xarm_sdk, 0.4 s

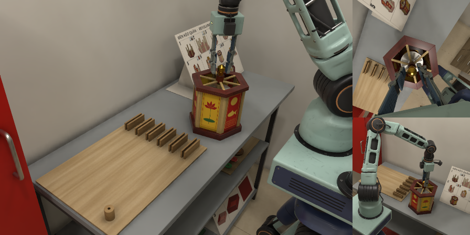R 431 -148 1060, 0 1 -100, -70 -71 0, 38. Base. Camera -48 745 1501, 50 -67 -55, -79 -61 4
arm.set_servo_cartesian([431.0, -148.2, 1060.2, -179.8, 0.2, -44.6])
arm.set_gripper_position(235)
base.move(0.0, 0.0, 0.0)

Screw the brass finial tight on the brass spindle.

arm.set_servo_cartesian([430.7, -148.5, 1061.4, -179.7, 0.3, -18.2])
base.move(-0.2, -0.1, 0.0)
